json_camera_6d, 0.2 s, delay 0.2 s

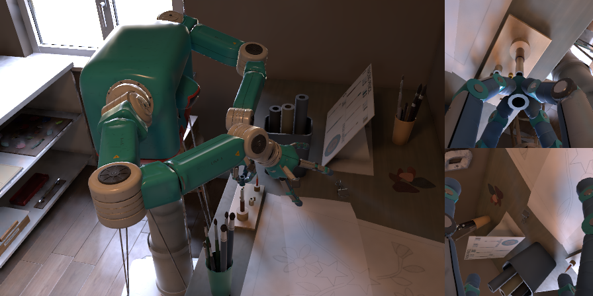R 195 63 1028, 66 37 65, -72 10 68, 126, tips 0 -73 123, 72 0 123, 0 73 123, -72 0 123. L 62 94 1315, 5 81 59, -48 54 -69, 13, tips 0 13 123, 13 0 123, 0 -13 123, -13 0 123. Base. Camera 1031, -4 -81 -59
{"right": {"position": [0.195, 0.063, 1.028], "rotation": [-0.184, 0.924, -0.334, -0.724, 0.102, 0.682], "gripper": 0.126, "thumb": [0.000, -0.073, 0.123], "index": [0.072, 0.000, 0.123], "middle": [0.000, 0.073, 0.123], "ring": [-0.072, 0.000, 0.123]}, "left": {"position": [0.062, 0.094, 1.315], "rotation": [0.874, 0.246, -0.419, -0.483, 0.537, -0.691], "gripper": 0.013, "thumb": [0.000, 0.013, 0.123], "index": [0.013, 0.000, 0.123], "middle": [0.000, -0.013, 0.123], "ring": [-0.013, 0.000, 0.123]}, "base": [0.000, 0.000, 0.000]}

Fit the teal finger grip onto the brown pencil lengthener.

{"right": {"position": [0.195, 0.063, 1.028], "rotation": [-0.184, 0.924, -0.334, -0.724, 0.103, 0.682], "gripper": 0.126, "thumb": [0.000, -0.073, 0.123], "index": [0.072, 0.000, 0.123], "middle": [0.000, 0.073, 0.124], "ring": [-0.072, 0.000, 0.123]}, "left": {"position": [0.062, 0.097, 1.318], "rotation": [0.874, 0.253, -0.414, -0.483, 0.540, -0.689], "gripper": 0.000, "thumb": [0.000, 0.004, 0.118], "index": [0.000, 0.000, 0.116], "middle": [0.000, 0.001, 0.116], "ring": [0.000, 0.000, 0.116]}, "base": [0.000, 0.000, 0.000]}
